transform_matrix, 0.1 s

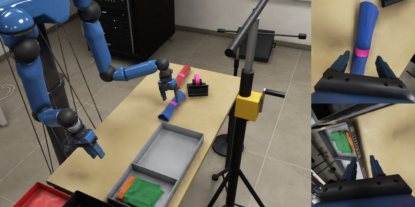R 393 -270 160, 42 12 -90, -91 1 -42, 40. L 460 335 72, 21 0 -98, 98 -2 21, 78. Base. Camera 1119 -992 1165, -40 69 -60, 89 46 -6
right matrix: 0.039 -0.907 0.419 0.393 -0.993 0.011 0.117 -0.270 -0.111 -0.420 -0.900 0.160; gripper: 0.040
left matrix: 0.016 0.978 0.208 0.460 1.000 -0.015 -0.005 0.335 -0.002 0.208 -0.978 0.072; gripper: 0.078
base: 0.000 0.000 0.000

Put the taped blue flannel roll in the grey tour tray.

right matrix: 0.039 -0.907 0.419 0.393 -0.993 0.011 0.117 -0.270 -0.111 -0.420 -0.901 0.160
left matrix: 0.016 0.978 0.209 0.461 1.000 -0.015 -0.004 0.337 -0.001 0.209 -0.978 0.056
